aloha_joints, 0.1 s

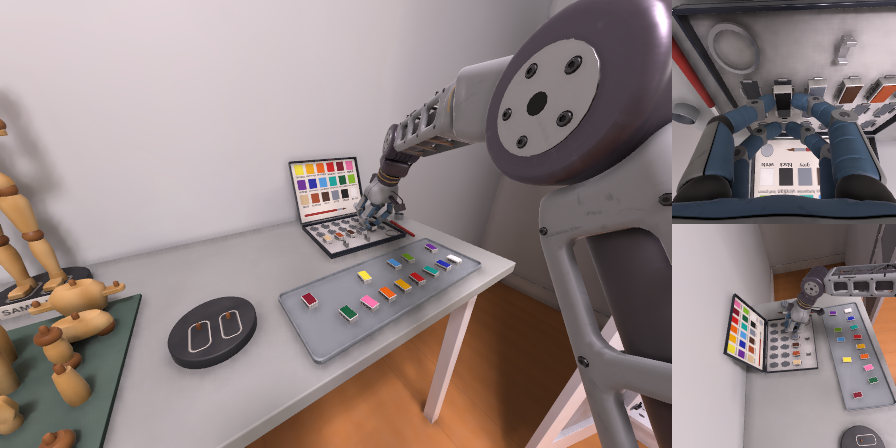R joints -23 32 72 12 53 -120, 939 321 38, 30 31 -90, -73 69 0, 15, tips 18 -16 146, 18 15 147, -18 9 144, -18 -10 145. Torso joints 26. Base. Head 18 24. Camera 300 219 303, 87 29 -40, 31 -95 0
[-0.395, 0.552, 1.262, 0.218, 0.926, -2.089, 0.12, 0.018, -0.016, 0.146, 0.018, 0.015, 0.147, -0.018, 0.009, 0.144, -0.018, -0.010, 0.145, 0.026, 0.000, 0.000, 0.000, 0.318, 0.413]

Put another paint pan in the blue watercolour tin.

[-0.395, 0.553, 1.277, 0.220, 0.911, -2.093, 0.10, 0.018, -0.016, 0.146, 0.018, 0.015, 0.147, -0.018, 0.010, 0.145, -0.018, -0.010, 0.145, 0.026, 0.000, 0.000, 0.000, 0.318, 0.413]
